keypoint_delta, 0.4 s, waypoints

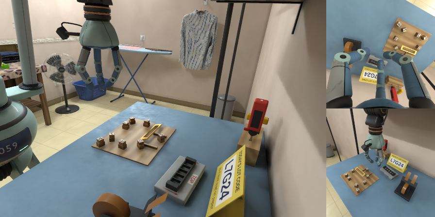R -155 150 503, -2 100 2, 54 -1 84, 29, tips 0 -36 146, 13 8 147, -13 8 147. Base. Camera 442, 2 40 92, 100 -5 0

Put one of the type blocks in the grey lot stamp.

R518569615486500514507498509t500499501i500500500m500500500 B500499500
